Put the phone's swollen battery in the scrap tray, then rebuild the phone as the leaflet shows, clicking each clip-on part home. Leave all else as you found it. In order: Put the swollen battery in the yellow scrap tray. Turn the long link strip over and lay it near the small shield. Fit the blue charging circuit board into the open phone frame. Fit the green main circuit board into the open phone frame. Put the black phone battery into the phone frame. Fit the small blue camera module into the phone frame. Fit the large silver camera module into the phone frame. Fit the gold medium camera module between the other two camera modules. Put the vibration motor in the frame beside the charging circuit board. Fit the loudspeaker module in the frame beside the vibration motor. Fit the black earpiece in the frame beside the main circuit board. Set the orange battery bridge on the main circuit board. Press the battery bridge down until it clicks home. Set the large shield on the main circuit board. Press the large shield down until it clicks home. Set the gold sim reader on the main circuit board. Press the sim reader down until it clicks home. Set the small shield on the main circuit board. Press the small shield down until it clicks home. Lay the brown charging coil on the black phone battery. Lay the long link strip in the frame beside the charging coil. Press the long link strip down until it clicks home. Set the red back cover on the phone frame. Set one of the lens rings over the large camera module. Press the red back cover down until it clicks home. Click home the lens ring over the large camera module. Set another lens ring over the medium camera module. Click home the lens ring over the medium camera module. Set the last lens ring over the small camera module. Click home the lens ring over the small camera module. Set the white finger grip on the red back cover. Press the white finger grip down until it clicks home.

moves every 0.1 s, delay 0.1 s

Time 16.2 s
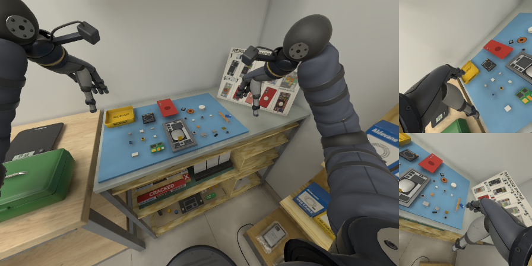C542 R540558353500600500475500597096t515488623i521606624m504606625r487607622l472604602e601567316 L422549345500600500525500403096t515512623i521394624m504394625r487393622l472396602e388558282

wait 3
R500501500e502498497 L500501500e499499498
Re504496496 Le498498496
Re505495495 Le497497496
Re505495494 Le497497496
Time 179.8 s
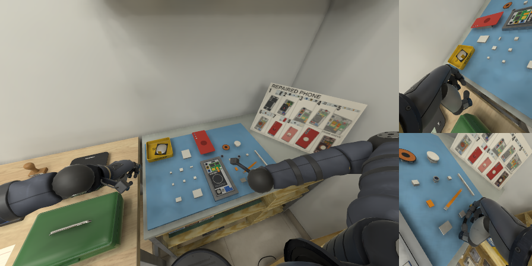C542 R563640324503600503571496570006t517532607i518563608m506543574r490540566l478539560e616560303 L435621315500600500480500402006t518468606i518439608m507457574r490460566l479461559e365559244

Rt500502498i500496498
Ri500497499m500500497r500500497
Rm500500497r500500497l500500498
R500497500m500500497l500500498
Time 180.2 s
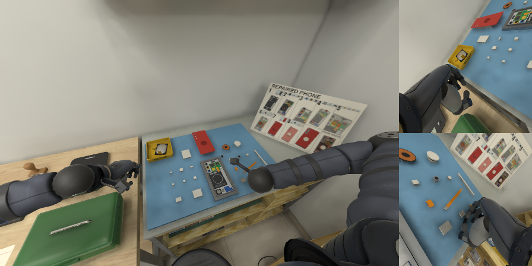C542 R563640324503600503571496570006t518531606i518562608m506543571r490540563l479539557e616560303 L435621315500600500480500402006t518468606i518439608m507457574r490460566l479461559e365559244

R500493500m500500497r500501498l500501498
R500489499
R500486499
R500486499m500501499r500501498l500501499
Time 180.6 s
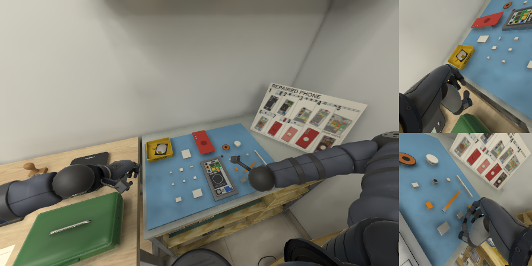C542 R563637323503600503571496570006t518531606i518562608m506543567r490541560l479540555e617559302 L435621315500600500480500402006t518468606i518439608m507457574r490460566l479461559e365559244

R500488500
R499493500
R499496500
R500498500
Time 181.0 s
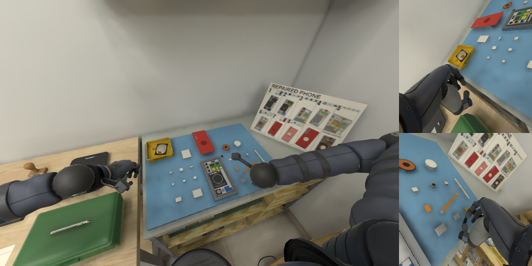C542 R563633323503600503571496570007t518531606i518562608m506544566r490541559l478541554e618558301 L435621315500600500480500402006t518468606i518439608m507457574r490460566l479461559e365559244

hold
hold
R494497517499492500500e498492503
R488494532498484499500
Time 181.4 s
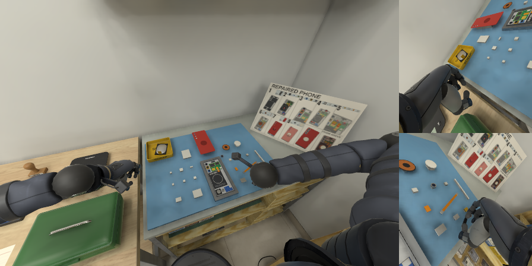C542 R563632324503600502570496571007t518531606i518562608m506544566r490541559l478541554e618558301 L435621315500600500480500402006t518468606i518439608m507457574r490460566l479461559e365559244

R483494529498476499500
R481495518498470499500
R481495511498467499500
R482496507498467498500
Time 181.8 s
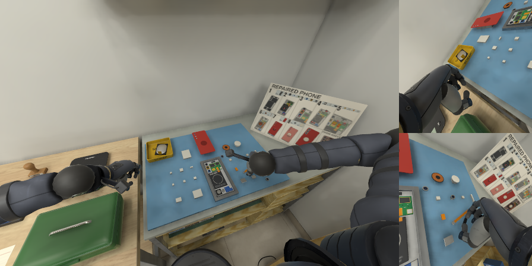C542 R555630335504600500539498592007t518531606i518562608m506544566r490541559l478541554e618554301 L435621315500600500480500402006t518468606i518439608m507457574r490460566l479461559e365559244

R482498503499467498500
R481499500499467498500e507496492
R480499497499467498500e506499491
R480498496499467498500
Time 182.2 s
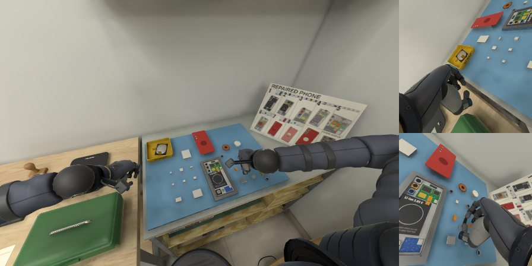C542 R547629336508600501491500600007t518531606i518562608m506544566r490541559l478541554e621553298 L435621315500600500480500402006t518468606i518439608m507457574r490460566l479461559e365559244

R480499499499467498500
R480499505500468498500
R480501509500468498500
R480501511500467498500
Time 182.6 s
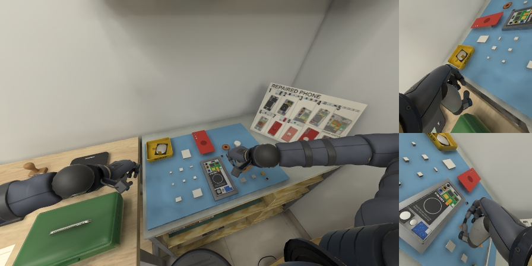C542 R539628337511599505445502584007t518531606i518562608m506544566r490541559l478541554e621552297 L435620315500600500480500402006t518468606i518439608m507457574r490460566l479461559e365559244

R479501511501467498500
R480501510501467498500
R480501510501467499500e487498515
R480502511502467499500e486500516
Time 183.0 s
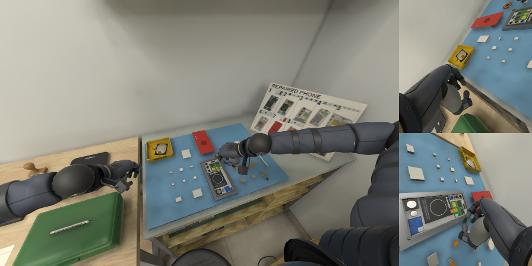C542 R530629342511599511412504547007t518531606i518562608m506544566r490541559l478541554e617549302 L435621315500600500480500402006t518468606i518439608m507457574r490460566l479461559e365559244

R481504510502467499500
R482503511503468499500
R483504510503470499500
R484504508502473499500
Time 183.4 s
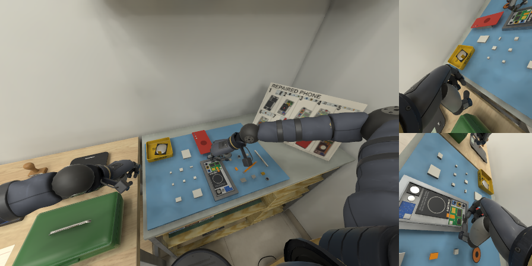C542 R522630346506598517400505507007t518531606i518562608m506544566r490541559l478541554e610548310 L435620315500600500480500402006t518468606i518439608m507457574r490460566l479461559e365559244

R488505506502478500500
R492505504501484501500
R495503502501490500500
R498502501501495500500
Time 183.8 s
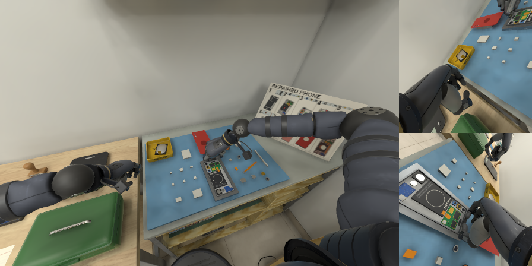C542 R516632349500598521404506473007t518531606i518562608m506544566r490541559l478541554e604551315 L435621315500600500480500402006t518468606i518439608m507457574r490460566l479461559e365559244

hold
hold
hold
R501504500500497499500
